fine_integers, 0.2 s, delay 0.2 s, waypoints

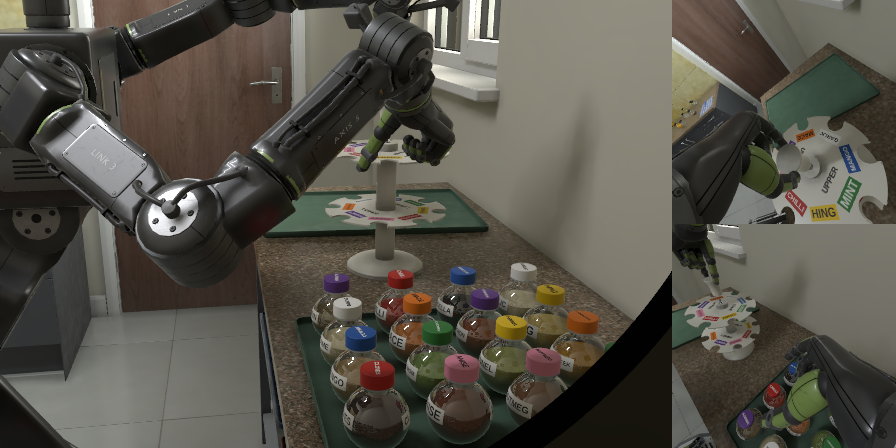R 501 -223 295, -25 51 -82, 91 42 -1, 59, tips 15 -4 125, 15 97 125, 6 44 74, -10 40 66, -21 39 59. L 578 141 336, 0 0 -100, 4 -100 0, 24, tips 15 -19 124, 15 -72 125, 6 -45 62, -10 -43 56, -22 -42 51. Base. Camera 264 -1141 489, 16 94 -29, 99 -17 0
50062,-22293,29531,-13996,-21828,-4277,5906,1511,-374,12453,1534,9680,12521,598,4382,7442,-987,3987,6578,-2143,3881,5939,57787,14067,33557,31375,576,2,2422,1531,-1932,12417,1533,-7183,12521,615,-4525,6228,-999,-4263,5594,-2183,-4174,5085,0,0,0

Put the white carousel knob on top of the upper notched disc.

50073,-22316,29525,-14011,-21845,-4258,5943,1527,-410,12427,1538,9700,12518,599,4384,7464,-994,3991,6580,-2085,3870,5884,57716,14082,32661,31357,528,-29,840,1635,-3718,12026,1652,-5467,12117,617,-4442,6284,-1011,-4284,5579,-2090,-4041,5190,1,18,-1
